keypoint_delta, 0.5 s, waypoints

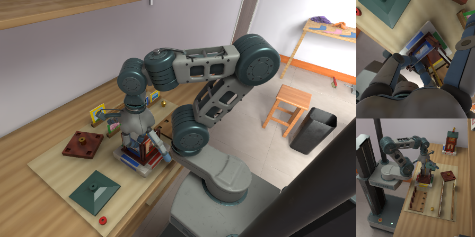R -99 513 416, -4 100 2, 54 0 84, 0, tips 0 -8 157, 126 0 136, 0 8 156, -124 0 137. Base. Camera 655, 5 68 73, 100 -8 0

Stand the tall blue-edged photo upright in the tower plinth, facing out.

R501500500493499491504499508t500493499i500500500m500505500r499500499 B500500500
